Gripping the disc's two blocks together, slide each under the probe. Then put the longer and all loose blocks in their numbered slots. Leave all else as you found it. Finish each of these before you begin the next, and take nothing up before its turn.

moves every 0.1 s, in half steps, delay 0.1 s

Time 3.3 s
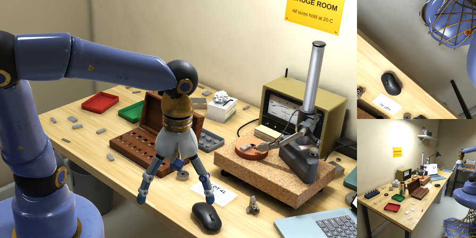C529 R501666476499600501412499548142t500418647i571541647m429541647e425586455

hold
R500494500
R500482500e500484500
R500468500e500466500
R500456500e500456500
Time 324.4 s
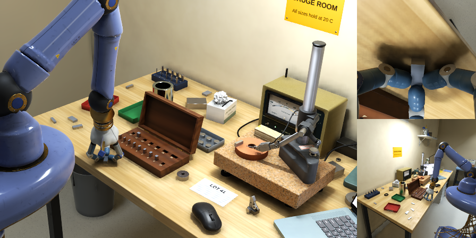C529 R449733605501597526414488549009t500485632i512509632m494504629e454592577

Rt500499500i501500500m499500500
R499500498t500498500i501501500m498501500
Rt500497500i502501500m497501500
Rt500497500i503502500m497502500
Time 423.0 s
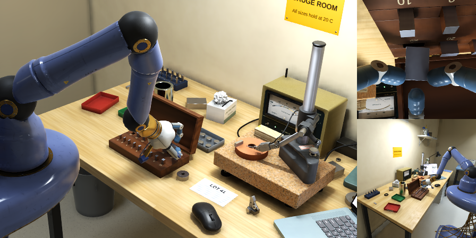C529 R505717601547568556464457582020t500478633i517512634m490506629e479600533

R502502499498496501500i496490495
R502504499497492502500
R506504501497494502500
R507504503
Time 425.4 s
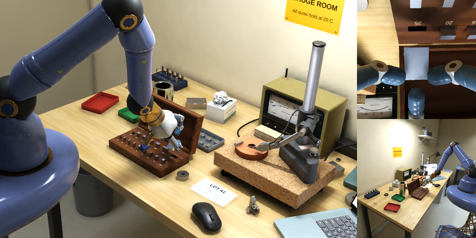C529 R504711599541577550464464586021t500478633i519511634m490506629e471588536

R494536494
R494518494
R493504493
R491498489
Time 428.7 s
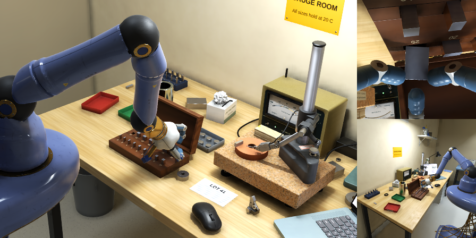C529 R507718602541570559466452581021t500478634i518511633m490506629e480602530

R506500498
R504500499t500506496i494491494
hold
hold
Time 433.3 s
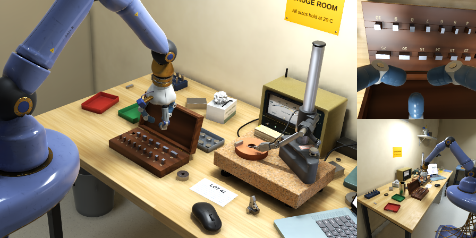C529 R489701609495600508468491594026t500479633i518510633m482510633e448580568

R402500587491502494500t500499500i500500501m501500500e427506560
R403500589492504496500t500501500i498499499m502499499e429510556
R403500586496504498500t500501501i500500501m500500501e437514549
R405500585499504498500t500501500i498499500m501499500
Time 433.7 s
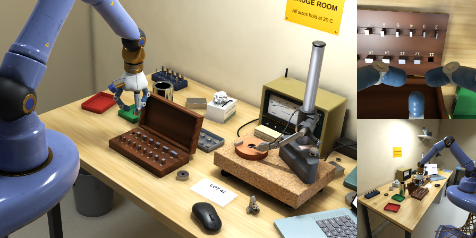C529 R468700627499600501470499595023t500479632i516509632m484509632e433582581

R407500584t500503499i496498498m504498498
R412500577500502500500t500501500i501500500m499500500
R421500569i502501501m498501501
R442500550501502502500
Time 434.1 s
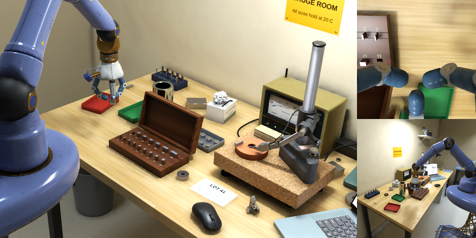C529 R448701645500600499473501596018t500482632i514508631m486508631e421586589

R462500533501502502500
R482500517
R494500506
hold
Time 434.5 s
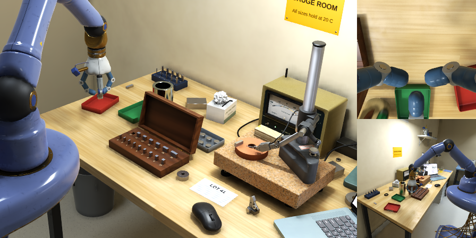C529 R439701653500600500474500597021t500482632i516509633m484509632e416589593

hold
hold
B502500500
B507501500
B513502500
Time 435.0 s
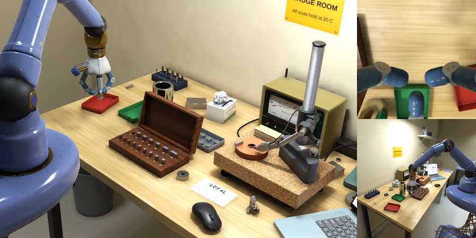C529 R439701653500600500474500596022t500482632i516509633m484509632e417589593

B518503500
B522504500
B527505500
B531505500
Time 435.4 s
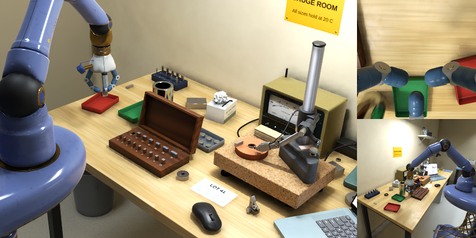C529 R443701659500600500474500596022t500482632i516509633m484509632e421589599

B535505500
B538506500
B541507500
B543507500
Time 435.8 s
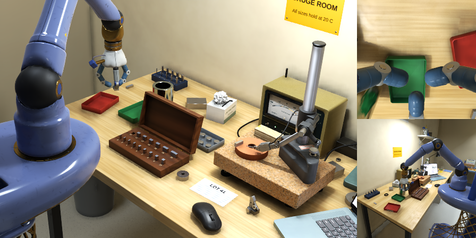C529 R452701671500600500474500596022t500482632i516509633m484509632e430589611

B544507501
B544507501
B544507500
B544507500
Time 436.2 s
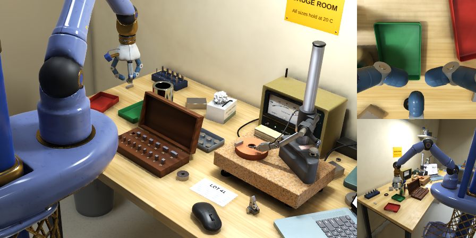C529 R463701687500600500474500596022t500482632i516509633m484509632e441589626

B542507500
B540507500
R499498498 B538506500
B534505500
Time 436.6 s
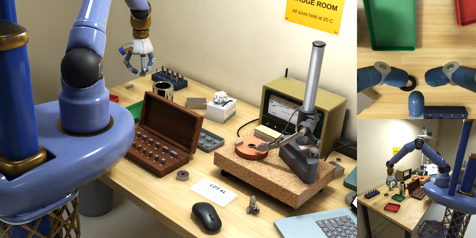C529 R474701702500600500474500596022t500482632i516509633m484509632e452589642

B530505500
B526505500
B522504500
B517503500
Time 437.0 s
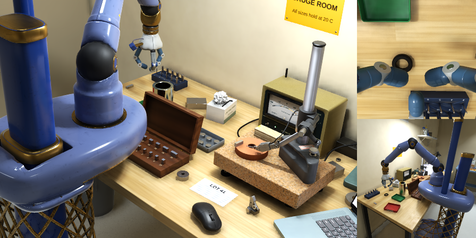C529 R482701713500600500474500596022t500482632i516509633m484509632e460589652

B511501500
B506501500
hold
hold
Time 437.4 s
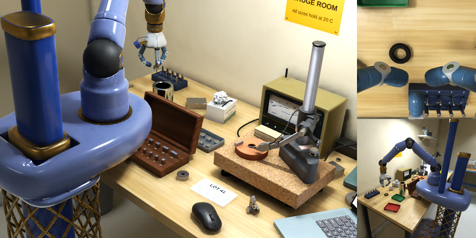C529 R485701717500600500474500596022t500482632i516509633m484509632e463589657

hold
hold
hold
R484508513
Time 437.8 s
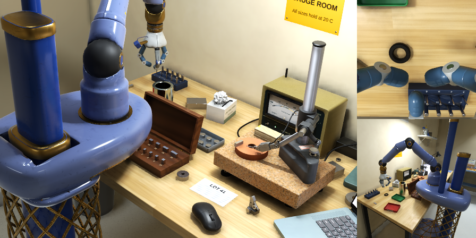C529 R485701717500600500474500596022t500482632i516509633m484509632e463589657

R467518529
R447528547
R435532558
R425538564
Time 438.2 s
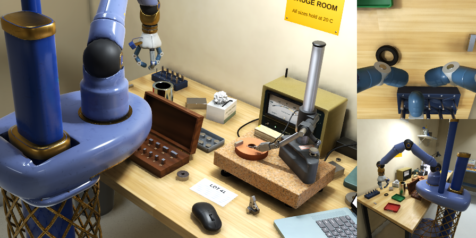C529 R479704723500600499474501596022t500482632i516509633m484509632e460594661

R423542565
R433544559
R446546548
R469542525
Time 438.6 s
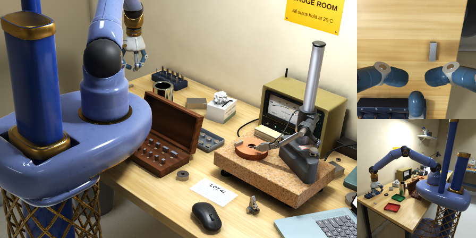C529 R463713737500600499474501596022t500482632i516509633m484509632e453608669

R489536509
R498520501
hold
hold
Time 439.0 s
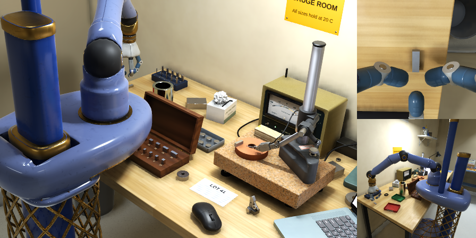C529 R459720740500600499474501596022t500482632i516509633m484509632e452615672

hold
R509518506500502500500
R517536511500506500500
R519542514502506499500
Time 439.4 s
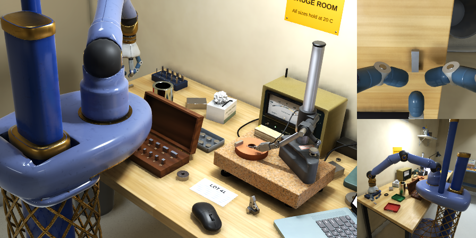C529 R460722740500600500474500597022t500482632i516509633m484509632e452617672

R516540513502506499500
R511532509
R507526503
R503522501
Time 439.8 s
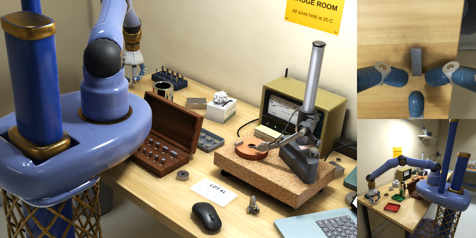C529 R463730743500600500478500598022t500482632i516509633m484509632e454626675

R500520500
R500512500
hold
hold
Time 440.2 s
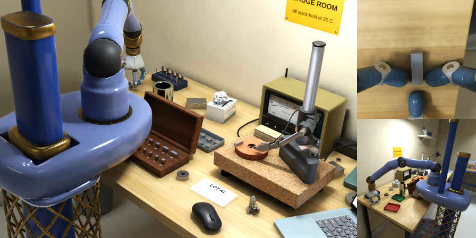C529 R463734743500600500478500598021t500482632i516509632m484509632e455629675

hold
R498498501t500503500i498499500m502499500
R497496502t500505500i496498500m504498500
R498496504i496498500m504498500
Rt500504500i496498500m504498500
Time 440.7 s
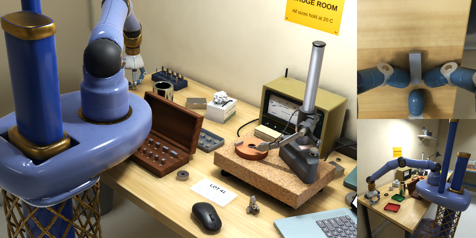C529 R463734744500600500478500598016t500485632i514508632m486508632e454629675

Rt500504500i496498500m504498500
Rt500499500i499499500m501500500
Rt500501498i497497497m502499498
Rt500502497i495496495m503498497
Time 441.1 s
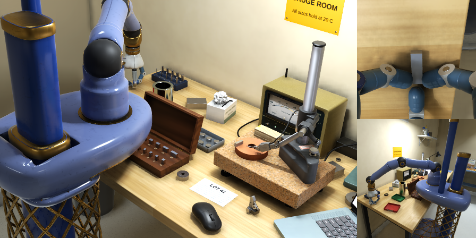C529 R463734744500600500478500598011t500486633i512508633m489506632e454629675

R499496498
R499490498t500504498i496496497
R500484500
R500480500i497495498
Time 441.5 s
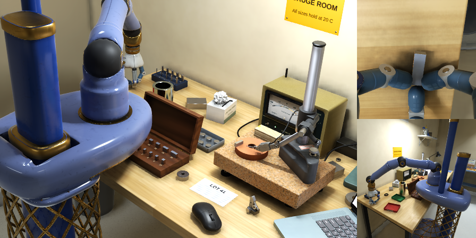C529 R463733744500600500478500598008t500486632i511509632m492505630e454628675

R500486500498502501500
hold
R502500499500500500500
hold
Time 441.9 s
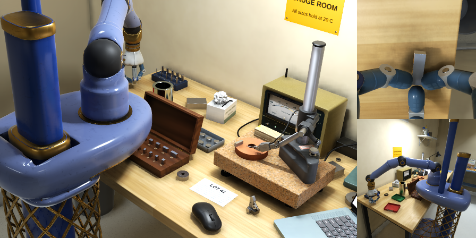C529 R463730744500600500479500598008t500487632i511508633m492504630e454627675

R500498500i497494497
hold
hold
hold
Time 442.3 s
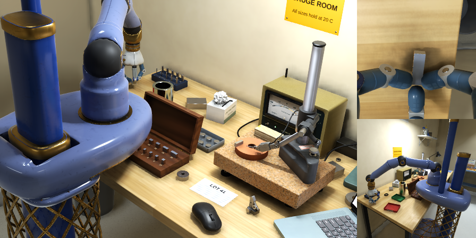C529 R463730744500600500479500598008t500487632i511508633m492504630e454626675

R501498502
hold
hold
hold
R509482489500498500500i498493497
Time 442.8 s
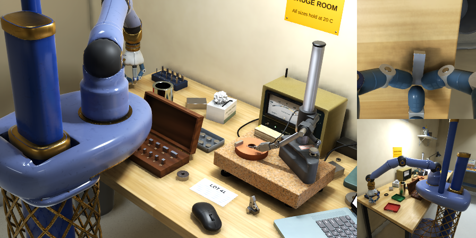C529 R463730744500600500479500598008t500487632i511508633m492504630e454627675

R523462477
R548452456500494500500
R568450436500492500500e529414471
R581446423498492501500e535412462
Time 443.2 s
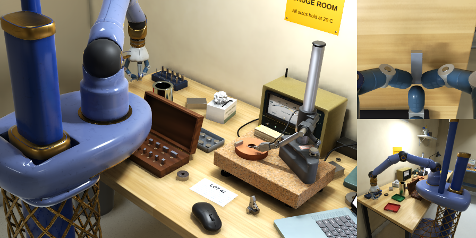C529 R470723737500600500475500597009t500486633i512507633m492504630e457617672

R584446420498490501500
R580448425498490501500
R568454433497492499500
R551466450497494499500
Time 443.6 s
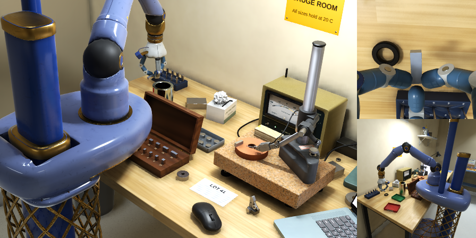C529 R487712721499600501469499595009t500486633i512507633m492504630e466599663

R536478467
R521488484
hold
hold
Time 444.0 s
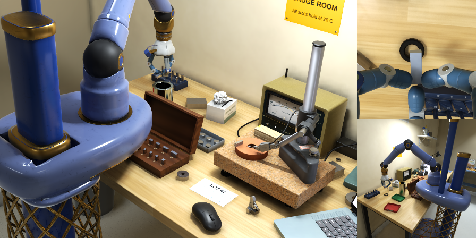C529 R494707715499600500467500594009t500486633i512507633m492504630e470592658

hold
B498500500
B490500500
B478500500
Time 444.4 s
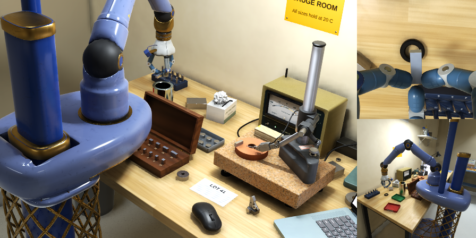C529 R493708715499600500467500594009t500486633i512507633m492504630e470593658

B466500500
B456500500
B447500500
B441500500
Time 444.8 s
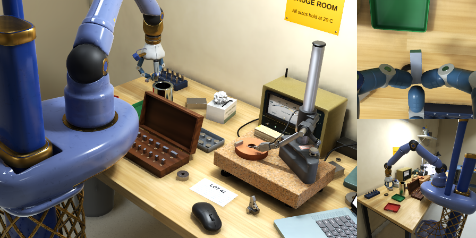C529 R482708703499600500467500594009t500486633i512507633m492504630e460593648

B437500500
B435500500
B433500500
B437500500
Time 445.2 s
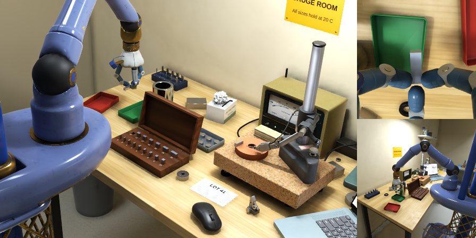C529 R462708684499600500467500594009t500486633i512507633m492504630e441593630

B442500500
B449500500
B456500500
B467500500
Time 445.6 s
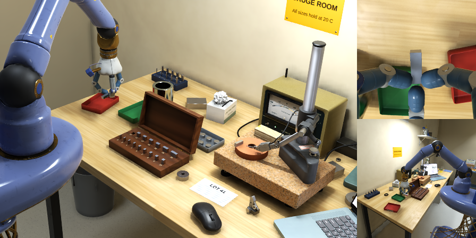C529 R445707667500600500467500594009t500486633i512507633m492504630e423593612

B479500500
B490501500
B498506500
B500515500
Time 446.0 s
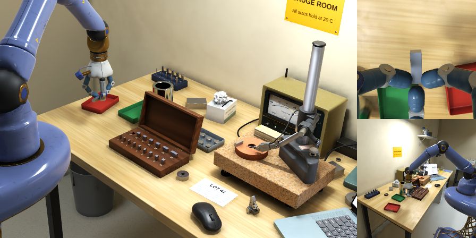C529 R439707662500600500467500594009t500486633i512507633m492504630e415593605

B500526500
B500534500
B501538500
B501536500
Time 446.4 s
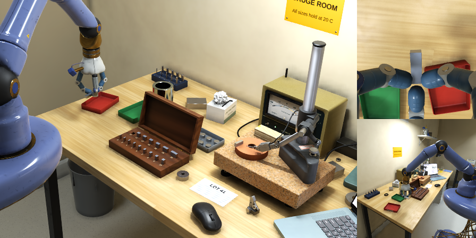C529 R430707670500600500467500594009t500486633i512507633m492504630e408593612

B500532500
B500524500
B500512500
hold
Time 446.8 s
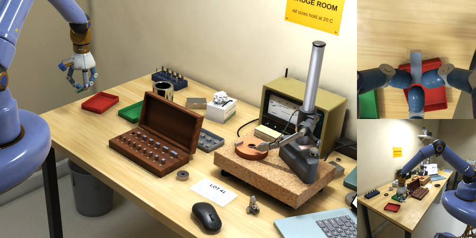C529 R422707679500600500467500594009t500486633i512507633m492504630e399593622

hold
hold
R515498483
R536496460
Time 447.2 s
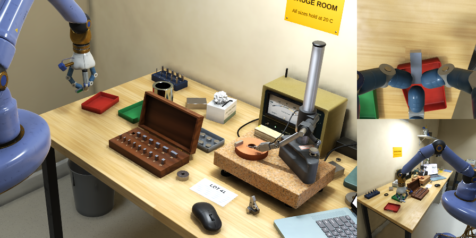C529 R422707679500600500467500594009t500486633i512507633m492504630e398593622

R553492436
R566492422
R574492413
R578490408
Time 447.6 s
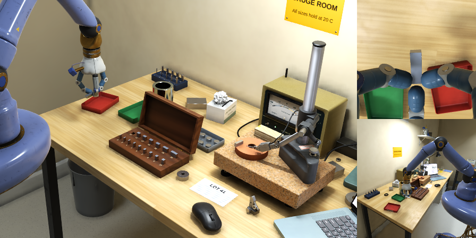C529 R435706665500600500467500594009t500486633i512507633m492504630e404587616

R580490406
R580490404
R580492404499498498500
R577494410502498496500e532486457
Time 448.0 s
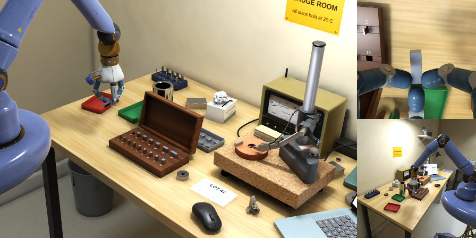C529 R452704644500600501467499594009t500486633i512507633m492504630e414582605

R561504433513500484500e518482459
R541516461526500471500
R521524484534500461500
R509528499536502460500
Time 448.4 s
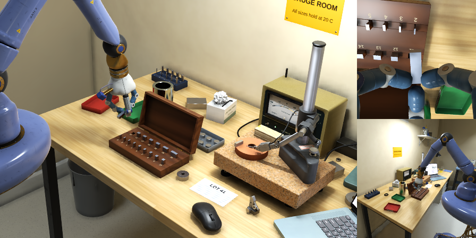C529 R464706632514598514465492593009t500486633i512507633m492504630e420578596

R506532506534502461500
R507536507533500463500
R503538508530498473500
R500538507522498483500
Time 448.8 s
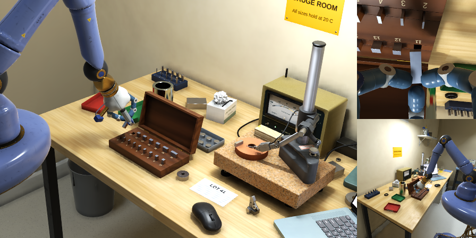C529 R467713633540585536462480590009t500486633i513507633m492504630e427581592

R499536506513500491500
R496532501
R492518496
R491502494
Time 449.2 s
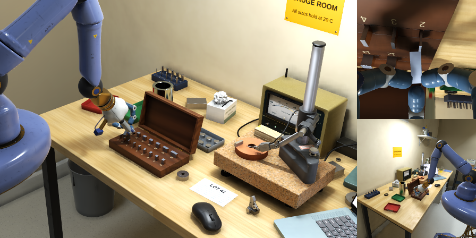C529 R467720634544579543460475588009t500486633i513507633m492504630e436590594

R489492491
R488490489
R488490489
R489490491
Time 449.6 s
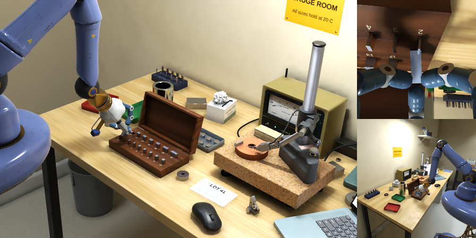C529 R464719632544579543460475588009t500486633i513507633m492504630e436589593

R494492494
hold
R506496506499500498500
R512494514499500496500
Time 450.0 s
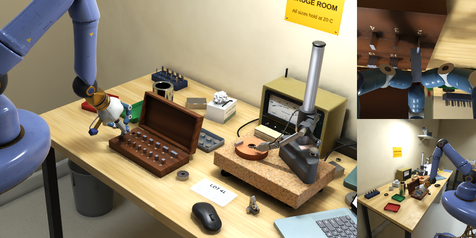C529 R463718631544579543460475588009t500486633i513507633m492504630e435588593

R515494519498502487500e493506522
R515496519497504478500e486516540
R514498522498504472500e479524552
R513500520498504472500
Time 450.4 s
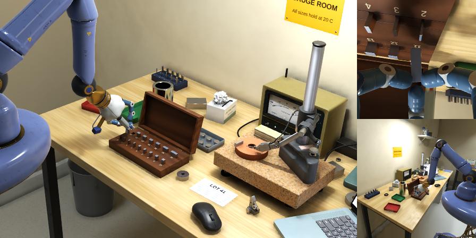C529 R467716635553574541459480589009t500486633i513507633m492504630e433589597

R512504514497504478500
R507510507497504485500
hold
hold
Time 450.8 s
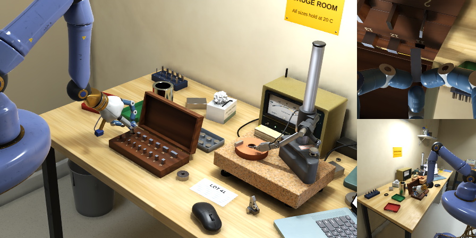C529 R469718638564566539458488590009t500486633i513507633m492504630e430595606

hold
hold
R504502502504504507500
R508504502509506513500
R508504502508504512500
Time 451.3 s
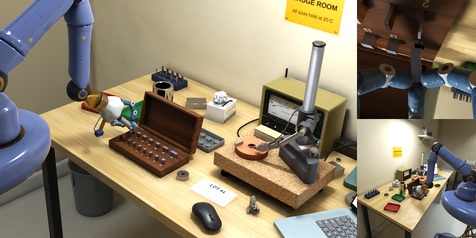C529 R470718638564567539460486591009t500486633i513507633m492504630e430595606

R504504502503502505500t500503498i495495495
R502504503
R502502503
hold
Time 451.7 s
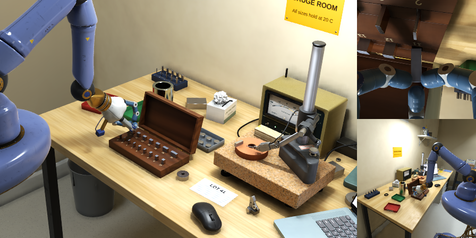C529 R471719638561568540463481591009t500486633i512507633m492504630e432595605

R500500500
hold
hold
R501500502499496498500
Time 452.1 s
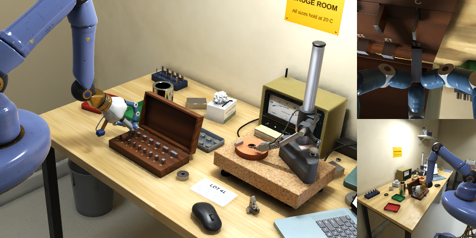C529 R471719639561568540463481591009t500486633i512507632m492504630e432596605

R499500503496492498500
R499502503
R501500504
Ri496495497
